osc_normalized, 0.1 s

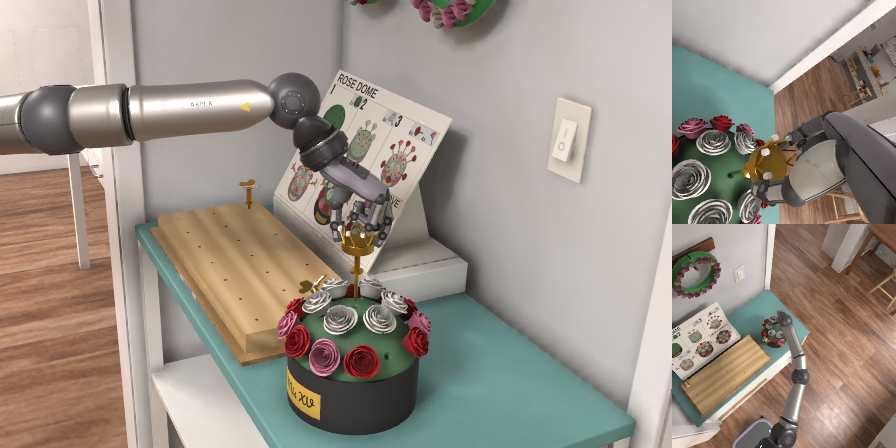R 553 -575 1089, -2 2 -100, 79 -61 -3, 28, tips 13 9 105, 13 62 105, 5 38 53, -9 36 47. Base. Camera 90 -1396 1503, 42 82 -39, 89 -45 3

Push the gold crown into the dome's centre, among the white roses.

[0.001, 0.001, -0.014, 0.000, 0.000, 0.000, 0.69, 0.000, 0.000, 0.000, 0.000, 0.000, 0.000, 0.000, 0.000, 0.000, 0.000, 0.000, 0.000, 0.000, 0.000, 0.000]
